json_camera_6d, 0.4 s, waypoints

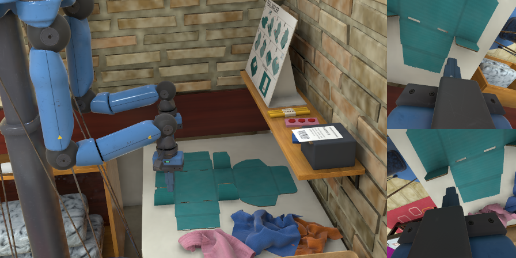R -75 190 1653, 6 90 43, 99 -1 -11, 0. L -87 63 1935, 6 91 40, -98 13 -15, 0. Base. Camera 946, -6 -91 -41
{"right": {"position": [-0.075, 0.190, 1.653], "rotation": [0.098, -0.433, 0.896, 0.993, -0.012, -0.114], "gripper": 0.000}, "left": {"position": [-0.087, 0.063, 1.935], "rotation": [0.187, 0.387, -0.903, -0.980, 0.133, -0.146], "gripper": 0.000}, "base": [0.000, 0.000, 0.000]}

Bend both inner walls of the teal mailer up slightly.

{"right": {"position": [-0.041, 0.211, 1.609], "rotation": [0.573, -0.377, 0.727, 0.817, 0.195, -0.543], "gripper": 0.000}, "left": {"position": [-0.058, 0.043, 1.981], "rotation": [0.638, 0.288, -0.714, -0.767, 0.308, -0.562], "gripper": 0.000}, "base": [0.000, 0.000, 0.000]}
